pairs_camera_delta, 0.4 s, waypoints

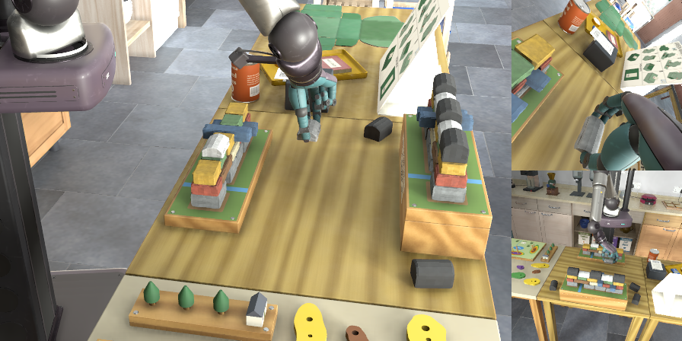R 98 -80 1222, 14 87 46, 23 -48 84, 50, tips 16 15 124, 24 80 125, 6 80 125, -9 41 58, -21 40 52. Base. Camera 627, 0 -87 -49

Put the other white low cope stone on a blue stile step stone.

position x=-104 y=-38 z=+5 rotation rx=+0.0 ry=-1.7 rz=-1.0 grip=-15 thumb thumb_x=+3 thumb_y=+31 thumb_z=-8 index index_x=-1 index_y=-17 index_z=-3 middle middle_x=+0 middle_y=-16 middle_z=-5 ring ring_x=-1 ring_y=+3 ring_z=-2 little little_x=+0 little_y=+2 little_z=-2 | base forward=+0 left=+0 turn_left=+0.0
